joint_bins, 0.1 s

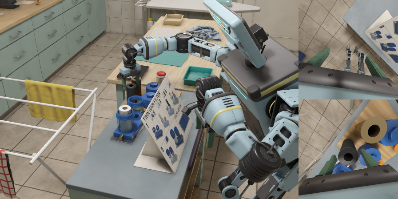R joints 119 63 -96 72 -87 88 -105, 544 -518 933, 0 0 -100, -91 -41 0, 76. L joints 117 46 -64 124 107 -112 81, 383 199 1082, 0 0 -100, 0 -100 0, 110. Torso joints 414. Base. Camera 802 1201 1876, -18 -84 -51, -98 21 -1

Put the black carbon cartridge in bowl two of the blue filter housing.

128 128 128 128 128 128 128 99 128 128 128 128 128 128 128 255 128 128 128 128
